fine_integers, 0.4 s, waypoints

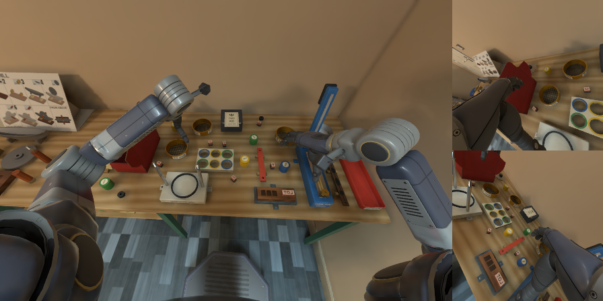R 416 -192 273, 0 0 -100, 87 50 0, 96, tips 15 -25 115, 21 120 115, 4 120 117, -13 120 113, -28 117 92. L 519 218 273, -1 0 -100, -71 -71 0, 96, tips 15 26 115, 21 -119 116, 4 -120 117, -13 -120 113, -28 -117 93. Base. Camera 106 6 713, 60 5 -80, 8 -100 0
41584,-19231,27336,15680,27186,51,9600,1477,-2548,11537,2102,11954,11539,386,12022,11691,-1262,12034,11311,-2827,11696,9229,51913,21840,27303,-29022,12015,95,9600,1519,2558,11485,2092,-11902,11562,394,-11968,11713,-1255,-12036,11299,-2830,-11687,9254,0,0,0

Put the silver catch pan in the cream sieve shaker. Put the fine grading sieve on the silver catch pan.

41631,-19270,27312,15687,27186,57,9600,1480,-2568,11527,2097,11948,11595,387,11956,11644,-1268,12023,11318,-2815,11685,9238,51965,21826,27285,-29025,12010,98,9600,1510,2584,11469,2086,-11910,11559,395,-11918,11705,-1262,-12069,11302,-2821,-11686,9255,9711,-2298,150
